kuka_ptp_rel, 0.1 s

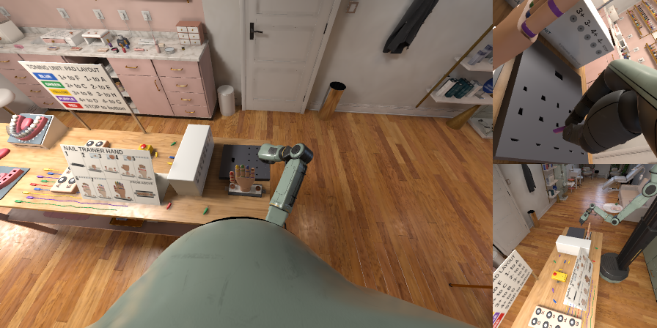R joints 32 19 90 45 -90 -89, 634 -164 972, 36 -5 -93, 49 86 14, 0, tips 19 47 148, 22 63 150, 8 53 77, -13 50 70. Torso joints 752. Base. Head -6 55. Camera 102 -7 1722, 57 -6 -82, -10 -99 0

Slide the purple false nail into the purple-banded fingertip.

PTP_REL {A1 -0.67, A2 -1.85, A3 4.46, A4 -2.16, A5 1.00, A6 5.02}
